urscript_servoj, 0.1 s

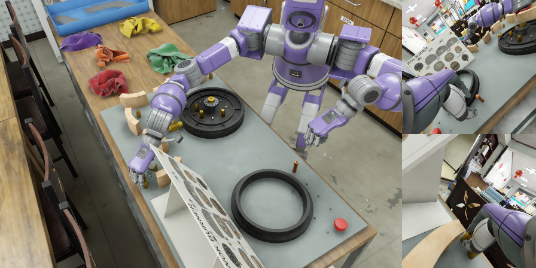R joints 111 36 -64 53 50 -51 27, 786 -319 37, 20 -3 -98, 97 -13 21, 7, tips 15 30 124, 15 60 127, 6 44 74, -10 40 66. L joints 135 67 -81 122 95 -67 12, 482 168 146, 0 0 -100, -70 71 0, 15, tips 15 -26 125, 16 -68 125, 7 -43 74, -10 -40 66. Torso joints 257. Base. Camera 1280 175 967, -61 -32 -73, -43 90 -4
servoj([1.9429, 0.6292, -1.1133, 0.9305, 0.8656, -0.8851, 0.4734]) # right
rq_move(236) # right
set_thumb([0.015, 0.030, 0.124]) # right
set_index([0.015, 0.060, 0.127]) # right
set_middle([0.006, 0.044, 0.074]) # right
set_ring([-0.010, 0.040, 0.066]) # right
servoj([2.3632, 1.1719, -1.4101, 2.1261, 1.6562, -1.1622, 0.2051]) # left
rq_move(215) # left
set_thumb([0.015, -0.026, 0.125]) # left
set_index([0.016, -0.068, 0.125]) # left
set_middle([0.007, -0.043, 0.074]) # left
set_ring([-0.010, -0.040, 0.066]) # left
set_torso([0.257])
set_base([0.000, 0.000, 0.0000])

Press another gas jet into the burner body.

rq_move(255) # right
set_thumb([0.017, 0.045, 0.119]) # right
set_index([0.019, 0.036, 0.119]) # right
set_middle([0.006, 0.044, 0.071]) # right
set_ring([-0.010, 0.040, 0.063]) # right
set_thumb([0.015, -0.025, 0.124]) # left
set_index([0.015, -0.068, 0.125]) # left
set_middle([0.006, -0.044, 0.074]) # left
set_base([0.000, 0.000, -0.0005])
